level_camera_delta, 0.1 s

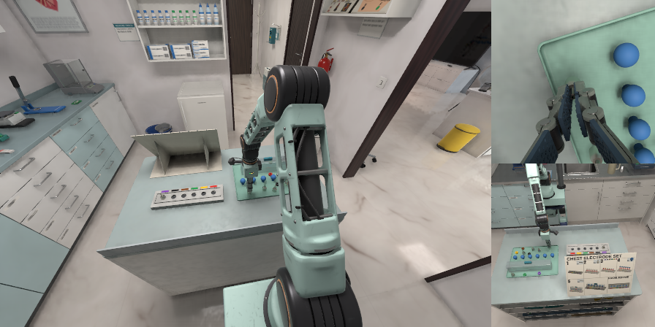R 19 650 524, 0 100 0, -13 0 99, 7. Base. Camera 1572, 0 68 73, 100 0 0

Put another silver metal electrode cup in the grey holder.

R468483498500500501493 B500500500
